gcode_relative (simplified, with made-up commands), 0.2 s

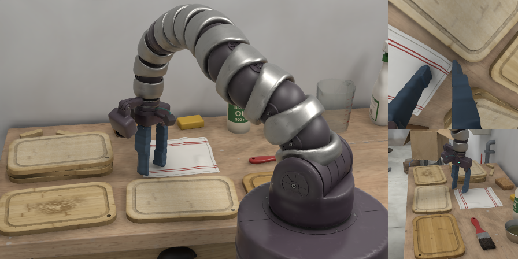R 583 288 24, -10 8 -99, -70 70 13, 55. Camera -968 367 938, 88 -12 -45, -14 -99 0

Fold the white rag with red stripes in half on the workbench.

G91 G1 X-2.3 Y0.8 Z-3.8 A-1.8 B-1.9 C0.1 S55.3
